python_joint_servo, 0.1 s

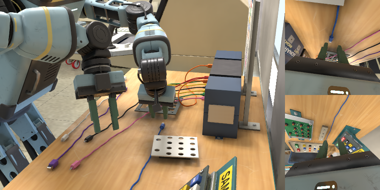R joints 140 71 -123 128 -117 89 -67, 444 -414 178, 29 -41 -87, 82 57 1, 32. L joints 111 -14 -114 60 -89 97 -15, 483 -18 56, -1 50 -87, -100 -1 0, 31. Torso joints 425. Base. Camera 725 -1161 528, -24 91 -33, 97 26 0
right.servo_j([2.447, 1.240, -2.149, 2.238, -2.048, 1.551, -1.165])
right.gripper.move(0.032)
left.servo_j([1.937, -0.244, -1.988, 1.050, -1.557, 1.693, -0.260])
left.gripper.move(0.031)
torso.move(0.425)
base.move(0.000, 0.000, 0.000)

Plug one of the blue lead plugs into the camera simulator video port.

left.servo_j([1.931, -0.237, -1.993, 1.057, -1.564, 1.684, -0.259])
